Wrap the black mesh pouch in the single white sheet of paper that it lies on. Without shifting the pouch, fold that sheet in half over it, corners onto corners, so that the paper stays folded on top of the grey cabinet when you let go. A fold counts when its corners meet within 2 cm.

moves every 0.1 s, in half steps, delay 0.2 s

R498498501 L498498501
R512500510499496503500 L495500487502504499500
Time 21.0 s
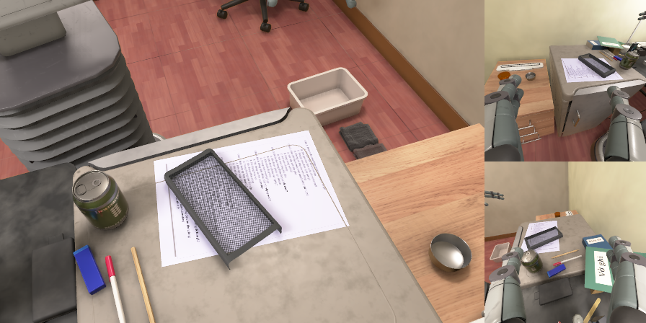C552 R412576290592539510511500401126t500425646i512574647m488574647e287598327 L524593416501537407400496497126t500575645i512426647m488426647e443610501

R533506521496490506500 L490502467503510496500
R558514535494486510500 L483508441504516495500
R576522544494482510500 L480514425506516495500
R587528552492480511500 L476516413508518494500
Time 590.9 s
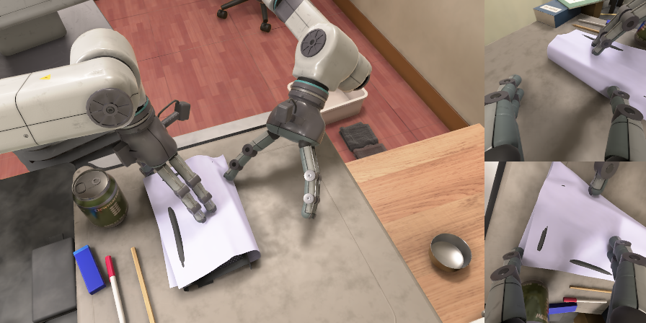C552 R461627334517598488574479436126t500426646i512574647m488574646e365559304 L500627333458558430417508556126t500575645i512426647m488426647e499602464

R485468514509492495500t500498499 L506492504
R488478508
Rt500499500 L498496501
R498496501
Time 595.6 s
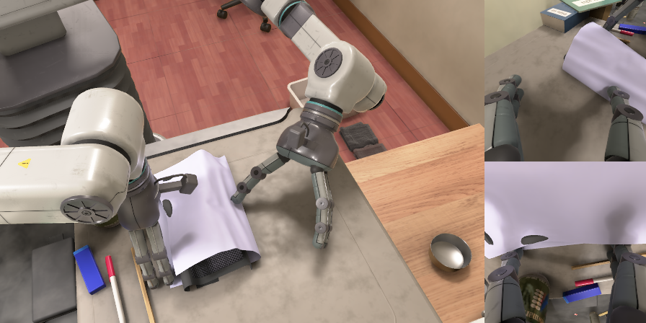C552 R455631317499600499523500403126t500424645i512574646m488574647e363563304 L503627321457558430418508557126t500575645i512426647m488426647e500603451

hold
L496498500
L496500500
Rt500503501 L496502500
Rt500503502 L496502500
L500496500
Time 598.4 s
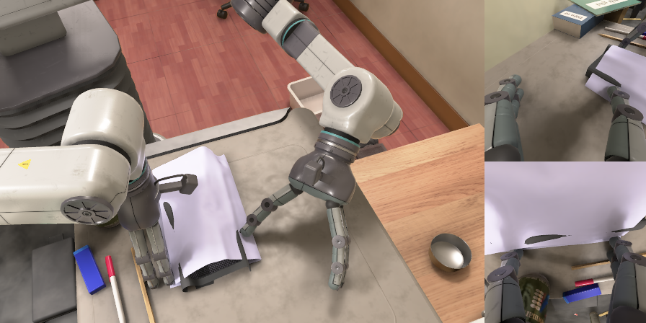C552 R455631317499600500522500403126t500425645i512574646m488574647e363563304 L506628306457558430418508557126t500575645i512426647m488426647e500603435

hold
L500496500
Rt500503501 L505490502
Ri500496502 L514478506
L526460516
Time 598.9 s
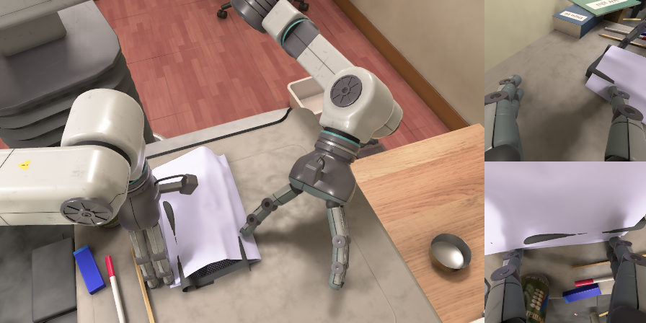C552 R455631317498600500523500403126t500425646i512574646m488574647e363563304 L507627306457558430418508557126t500575645i512426647m488426647e500603435

L534446523
Rt500503501 L537444528
L536446531
R498506501 L534450532
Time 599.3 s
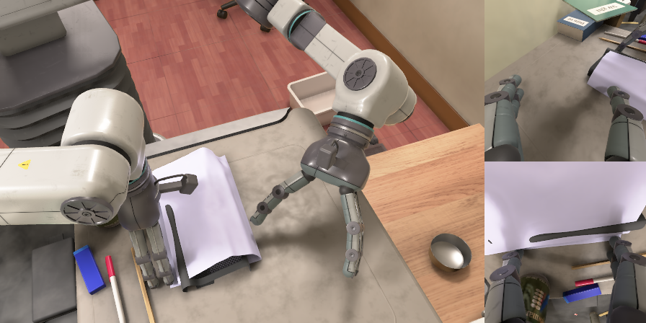C552 R455631317499600500523500403126t500425646i512574646m488574647e363563304 L512621309457558430418509557126t500575645i512426647m488426647e502600437

R498506501500498500500 L533452535
R500506500500496500500 L536454540
R501506502500494500500 L538458548
R504506503500492500500 L540460552
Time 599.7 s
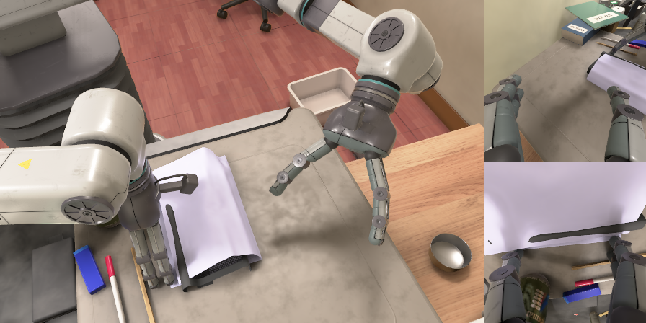C552 R455631317499600500523500403126t500425646i512574646m488574647e363563304 L519611316457558430418509557126t500575645i512426647m488426647e506596441

R505506502500492500500 L537462551e510486520
R506506504500490500500i500495502 L537466551
R507506505500490500500 L533472546
R510506506500488500500t500504501 L520482530
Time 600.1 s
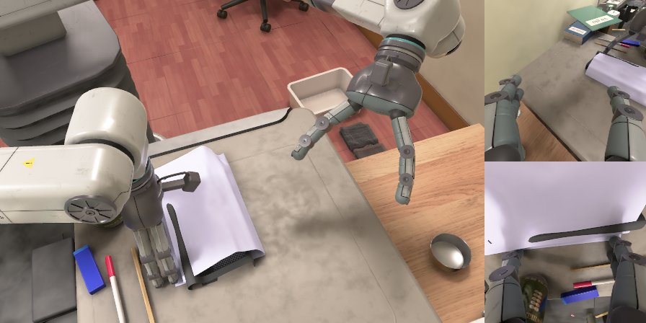C552 R456631317499600500527500404126t500425645i512574646m488574647e364563304 L528603326457558430418509557126t500575645i512426647m488426647e509592447

R512506505500486500500
R512506505500486500500
R512506505500488500500
R510504506501488502500
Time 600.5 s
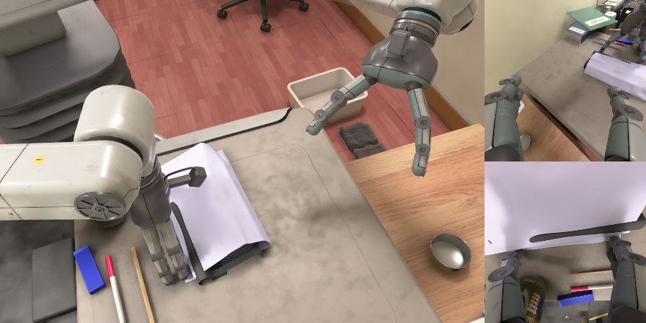C552 R458631318499600499534500406126t500425645i512574647m488574647e366563306 L532600332457558430418509557126t500575645i512426647m488426647e510590451

R510504506501486502500
R512506505500486500500
R513506507500488500500
R510504506500490500500
